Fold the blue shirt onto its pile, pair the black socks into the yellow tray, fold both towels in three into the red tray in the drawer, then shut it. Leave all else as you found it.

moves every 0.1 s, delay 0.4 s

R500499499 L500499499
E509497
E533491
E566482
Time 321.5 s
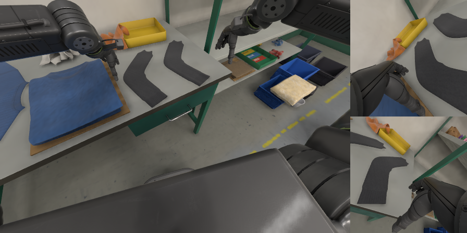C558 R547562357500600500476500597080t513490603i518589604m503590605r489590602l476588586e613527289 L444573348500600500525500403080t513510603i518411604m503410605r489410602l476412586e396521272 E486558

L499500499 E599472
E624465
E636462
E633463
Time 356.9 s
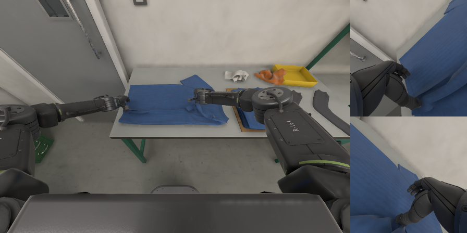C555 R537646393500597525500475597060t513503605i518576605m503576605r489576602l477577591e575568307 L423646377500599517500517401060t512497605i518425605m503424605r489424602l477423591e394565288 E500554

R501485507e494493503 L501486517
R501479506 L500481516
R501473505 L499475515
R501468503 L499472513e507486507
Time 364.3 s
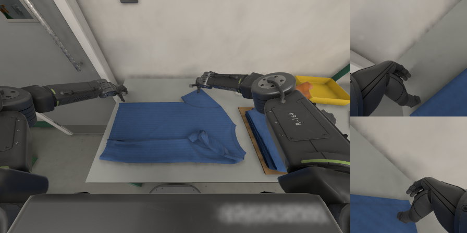C555 R539632400500599514500486599045t513511605i518568605m503570605r489570602l477569593e571559310 L421633382500600510500510400048t513491605i518431605m503431606r489431602l477429592e397555292 E500554

hold
hold
hold
hold
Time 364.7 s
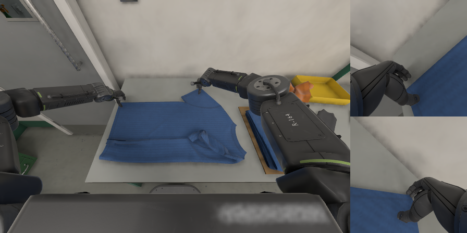C555 R541634399500600502500498600046t513510605i518568605m503569605r489570602l477570592e568561310 L420634371500600502500502400045t513489605i518432605m503432605r489431602l477429592e392552287 E500554

hold
hold
hold
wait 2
R501502498 L500502499
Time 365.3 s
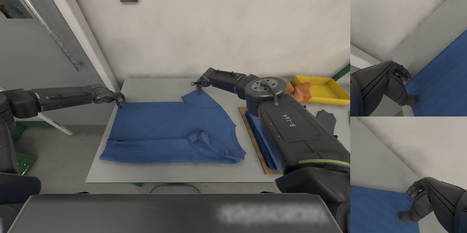C555 R541635399500600500500500600046t513510605i518569605m503569605r489570602l477570591e567562310 L420635369500600500500500400046t513490605i518432605m504432605r489431602l477429592e391552287 E500554

R501505499 L500505498
R500508500 L501508497
R500508500 L501509497
R500505499 L501506497
hold
R501502498
hold
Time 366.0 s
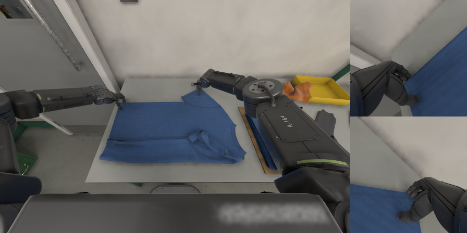C555 R541636399500600500500500600046t513510605i518569605m503569605r489570602l477570591e566564310 L420636369500600500500500400046t513490605i518432605m503432605r489431602l477429592e392553287 E500554

hold
Rt500503500i500497500m500498500r500497500l500496500 Lt500498500i500503500m500503500r500503500l500503500
Rt500505500i500495500m500495500r500495500l500494500 Lt500496500i500505500m500505500r500505500l500505500
Rr500495500l500494500 Li500505500m500505500r500505500
Rt500505500i500495500m500495500r500495500l500494500 Lt501495500i500505500m500506500r500505500l500505500
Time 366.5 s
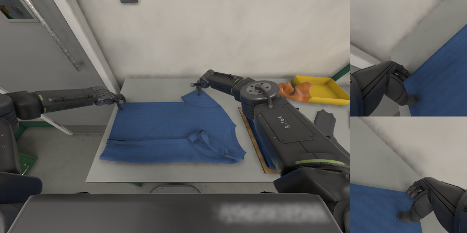C555 R541637400500600501500499600046t513510604i518568605m503568605r489570602l477570591e565565310 L420637368500600500500500400044t512489604i518432605m503432605r489431602l477429592e392554288 E500554

Rt500505500i500495500m500495500r500495500l500494500 Li500505500m500505500r500505500l500505500
Ri500495500r500495500l500495500 Li500505500m500505500r500505500
Rt500505500i500495500m500495500r500495500l500495500 Lt501500500i500505500m500506500r500505500l500505500
Rt500505500i500495500m500495500r500495500l500495500 Li500505500m500506500r500505500l500505500
Rt500506500i500495500r500495500l500495500 Li500505500m500506500r500505500l500505500
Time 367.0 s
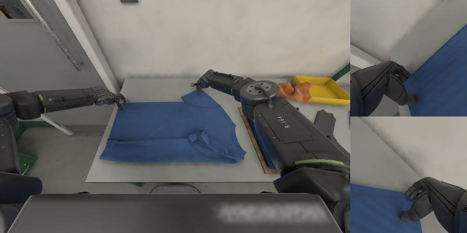C555 R541637400500600501500499600040t513511605i518565605m503564605r489564602l477564591e565565310 L420637368500600500500500400038t512488604i518437605m504437606r489436602l477435592e392554288 E500554

Rt500506500i500495500m500495500r500495500l500495500 Li500505500m500506500r500505500l500505500
Rt500507500i500495500m500495500r500495500l500495500 Li500505500m500506500r500505500l500505500
Rt500508499i500494500m500495500r500495500l500495500 Li500505500m500506500r500505500l500505500
Rt500509499i500494500m500495500r500495500l500495500 Li500506500m500506500r500505500l500505500
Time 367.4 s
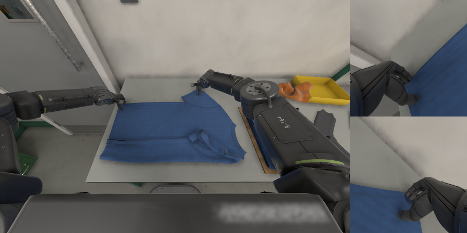C555 R541637400500600501500499600034t512512605i518560605m503559605r489558602l477557591e565565310 L420637368500600500500500400032t512488604i518443605m504444606r489442602l477441592e392554288 E500554

Rt501509499i500493499m500495500r500495500l500495500 Li500506500m500506500r500505500l500505500
Ri500492499m500495500r500494500l500495500 Li500506500m500506499r500505500l500505500
Rt500505500i500492499m500495500r500494500l500495500 Li500506499m500506499r500506500l500505500
Rt500505500m500495500r500494500l500495500 Li500506499m500506499r500506500l500505500
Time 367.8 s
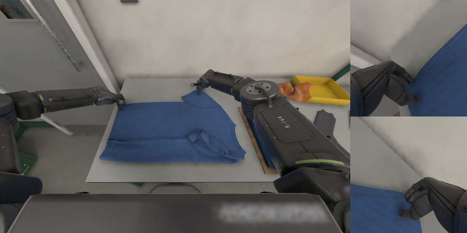C555 R541637400500600501500499600028t512514605i518556606m503555605r489553602l477552592e565565310 L420637368500600500500500400026t512488604i518448606m504450606r489448602l477446592e392554288 E500554

Rt500505500i500494500m500495500r500494500l501495500 Li500506499m500504500r500506500l500506500
Rt500506500i500494500m500495500r500494500 Lr500505500l500506500
Rt500507500i500493500m500494500 Lt500493500i499500500m500499500
Rt500507500i500492498m500494500l500499500 Lt501480497i499506498m500503498
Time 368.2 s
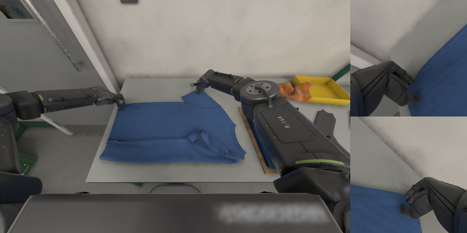C555 R541637400500600501500499600014t513523604i518550606m503549605r489546602l476545592e565565310 L420637368500600500500500400019t512488604i518455606m504458605r489455602l477453592e392554288 E500554

Rt500508500i500493498m500494500 Lt503467491i498512494m501507496
Rt500509499m500496499 Lt504461485i498517491m501510495
Rt501511497m500497498 Li498515492
Rt503525490i498489495m501493496 Lt504468486i497515491m502508495
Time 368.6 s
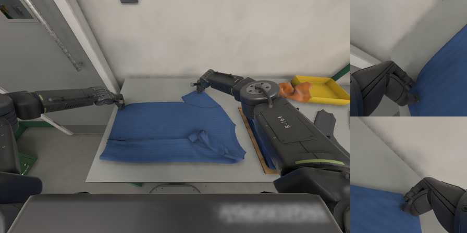C555 R541637400500600501500499600005t512527605i518545606m503543606r489539603l477540592e565565310 L420637368500600500500500400014t512488604i518460605m504462605r489461603l476459592e392554288 E500554

Rt505536482i497483491m501491494 Lt504468486
Rt505538479i497481490m502489494 Lt504467486
hold
Lt504467485
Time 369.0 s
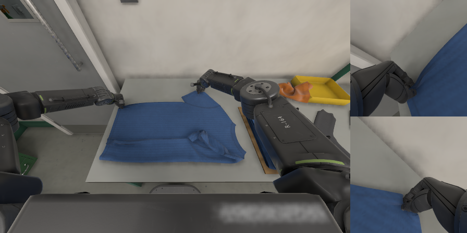C555 R541637400500600500500500600000t512529606i518541605m503539606r489538603l477540592e565565310 L420638368500600500500500400000t512476603i518463604m503463605r489462603l476460592e392554288 E500554

Rm502490494
hold
hold
R501500498 L500499499501500500500
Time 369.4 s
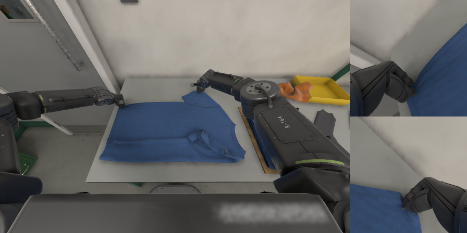C555 R541637400500600500500500600000t512531605i518541605m503539605r489538603l477540592e565565310 L420638368500600500500500400000t512475604i518462604m503462605r489462603l476460592e392554288 E500554

R501496497 L500498499
R501491496501500500500 L500495498502500500500i497517490
R501486494502500501500 L501492497503500500500
R501482492503500501500 L501489495
R501482491 L501488495503500500500
R500482492502500500500e510483500 L501489495503500500500
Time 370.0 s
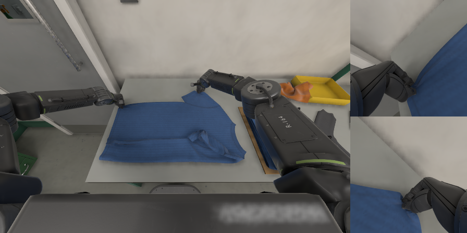C555 R541637399501600500500500600000t512532605i518541605m503538605r489538603l477540592e565565310 L420637368500600500500500400000t512475604i518462604m503462605r489461603l476460592e391554287 E500554

R500483492502500500500e510484499 L500490496503500500500
R501485493502500500500e508484499 L500492496503500500500
R501488494e506490499 L501493497
hold
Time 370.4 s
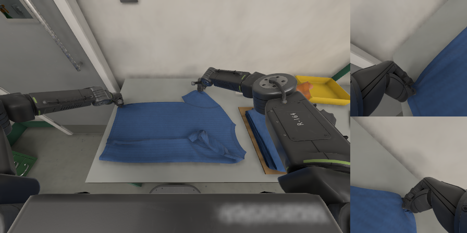C555 R541631397500600503500497600000t512532605i518541605m503538605r489538603l477540592e571559310 L420634367500600504500504400000t512474604i518462604m503462605r489461603l476460592e389553285 E500554

L501497499501500500500
hold
hold
hold
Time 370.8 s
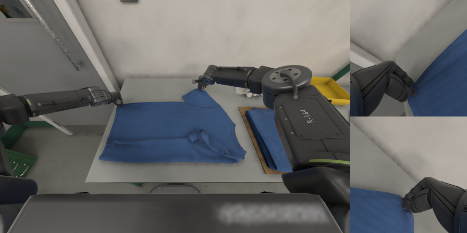C555 R541627396500600505500495600000t512532605i518541605m503538605r489538603l477540592e575553309 L420631366500600506500506400000t512474604i518462604m503462605r489461603l476460592e388553282 E500554

hold
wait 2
R501493495501500500500 L500497497
R501486491502500500500 L500496495502500500500
R501477484504500500500 L501493493503500500500
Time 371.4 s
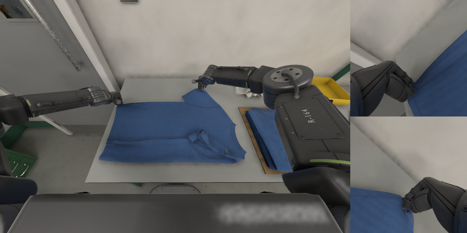C555 R541627395500600505500495600000t512532605i518541605m503538605r489538603l477540592e575553309 L420631366500600507500507400000t512474604i518462604m503462605r489461603l476460592e387553282 E500554

R500471479505500500500 L501492491504500500500
R501468475505500500500 L501491489504500500500
R501469473505500500500 L500492489504500501500
R501471471505500500500e524480487 L500493489504500500500
R500473470504500500500e522480486 L500494489504500500500
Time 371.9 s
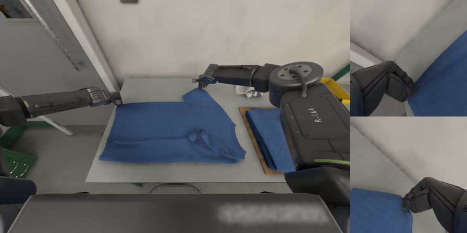C555 R541624394500600506500494600000t512532605i518541605m503538605r489538603l477540592e578550308 L420631365500600508500508400000t512474604i518462604m503462605r489461603l476460592e386553280 E500554

R500475468504500500500e521483486 L500495489504500500500
R500477466503500500500e521485485 L500495488504500500500
R501478464503499500500e522488484 L501495488504500500500
R501480464503499500500e520489484 L501496488504500500500
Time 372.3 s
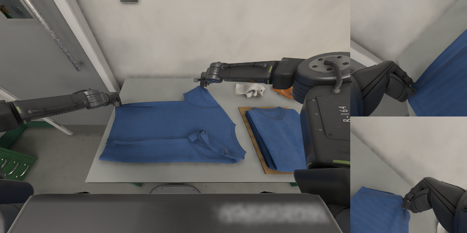C555 R541613385500599513500487599000t512532605i518541605m503538605r489538603l477540592e588542304 L420628362500599513500513401000t513474604i518462604m503461605r489461603l476460592e383553277 E500554

R501484468503500500500 L501497490
R501489474 L500498492502500500500
R500493484 L500498495
R500497492500500500500 L500499497501500500500
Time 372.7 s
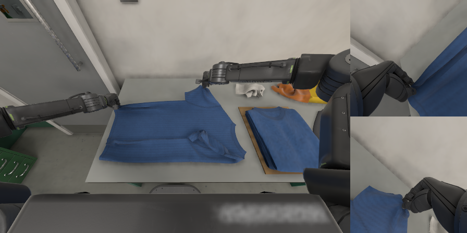C555 R541605376500598518500482598000t512532605i518541605m503538605r489538603l477540592e595536299 L420626359500599517500517401000t513474604i518462604m503461605r489461603l476460592e381554272 E500554

hold
hold
L501499499
hold
